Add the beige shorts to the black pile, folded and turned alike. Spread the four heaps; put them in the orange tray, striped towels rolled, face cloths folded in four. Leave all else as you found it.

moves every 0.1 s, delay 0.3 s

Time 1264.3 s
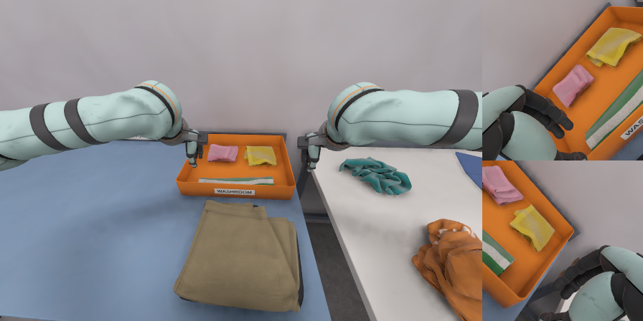C539 R546571331500600500509500600027t512520605i518559605m503559606e608523267 L471570338500600500491500400027t513480604i518441606m504441605e398534289 E506527

hold
hold
hold
hold
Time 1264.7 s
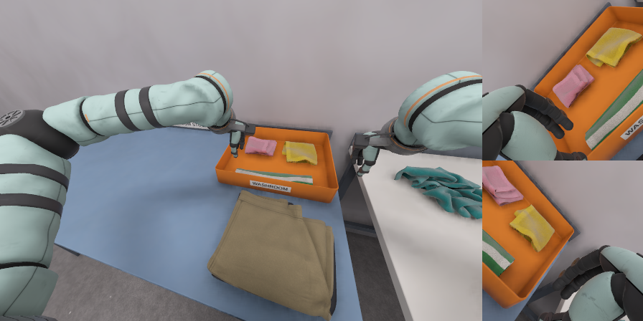C540 R565570320500600500528500596027t512520605i518559605m503559606e613522246 L493570342500600500472500404027t513480604i518441606m504441605e412533308 E517529

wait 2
B500502500
B500505500
B500508500
B500512500
B500516500
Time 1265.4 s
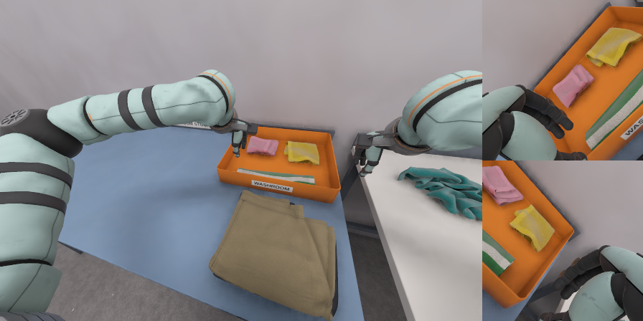C540 R565570320500600500529500596027t512520605i518559605m503559606e613522245 L493570342500600500471500404027t513480604i518441606m504441605e412533308 E517529

B500520500
B500524500
B499527500
B499530500
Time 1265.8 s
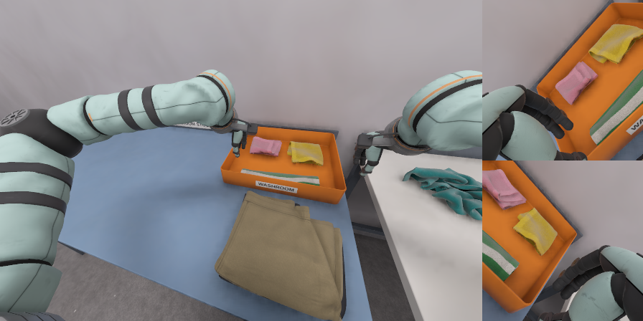C540 R565570320500600500529500596027t512520605i518559605m503559606e613522245 L493570342500600500471500404027t513480604i518441606m504441605e412533308 E517529

B500534500
B500537500
B499540500
B499543500
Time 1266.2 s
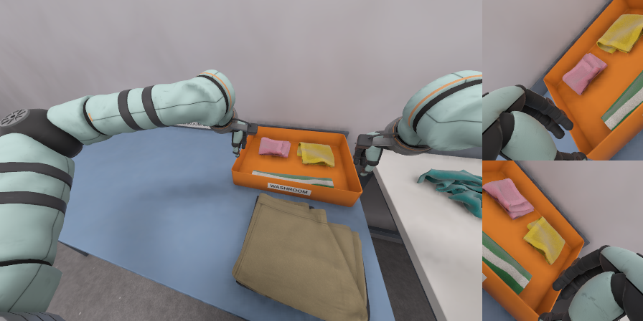C540 R565570320500600500529500596027t512520605i518559605m503559606e613522245 L493570342500600500471500404027t513480604i518441606m504441605e412533308 E517529

B500547500
B500550500
B499552500
B499554500
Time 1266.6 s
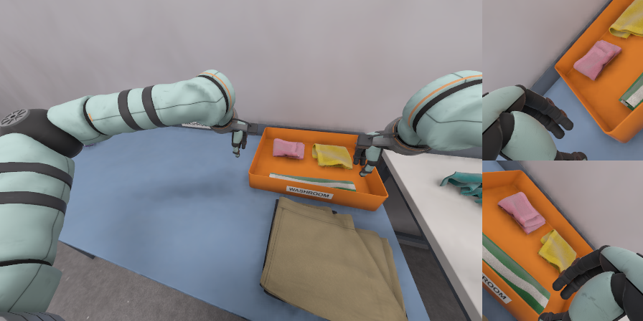C540 R565570320500600500529500596027t512520605i518559605m503559606e613522245 L493570342500600500471500404027t513480604i518441606m504441605e412533308 E517529

B500557499
B500559499
B499562500
B499564500
